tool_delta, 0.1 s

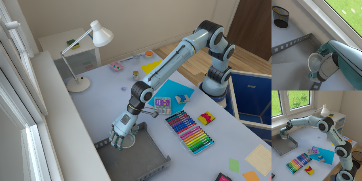R -47 786 465, 0 100 1, -69 1 -72, 75, tips 18 9 148, 25 101 149, 4 102 149, -15 97 144, -33 99 130. Camera 903, 0 70 72, 100 1 0

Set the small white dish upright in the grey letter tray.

R523524533499500500485t500513499i500492499m500494499r500498500l500500500
